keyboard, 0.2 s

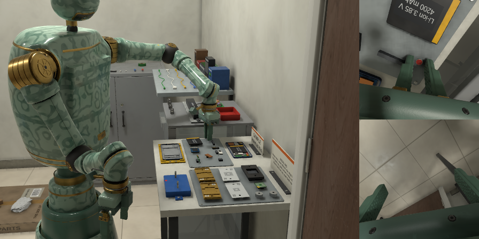R -184 612 926, -7 100 2, 28 0 96, 110. L 122 586 1570, 0 100 0, -36 0 93, 19. Base. Camera 604, 0 31 95, 100 1 0

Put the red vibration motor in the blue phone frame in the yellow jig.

L> f2
